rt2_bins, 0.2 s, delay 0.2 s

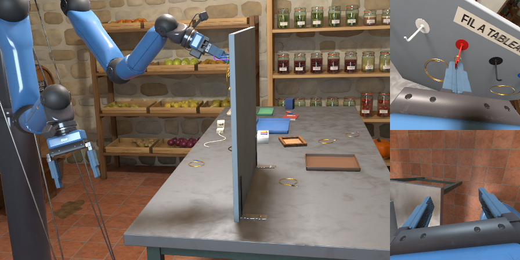R 403 -491 982, 29 -20 -94, -93 -28 -23, 94. L 736 -50 1252, 87 8 -49, 19 -97 18, 4. Base. Camera 1017 -1584 1394, -24 94 -24, 97 24 -5

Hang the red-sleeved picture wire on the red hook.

0 128 128 128 128 128 128 0 132 127 127 115 110 130 255 128 128 128
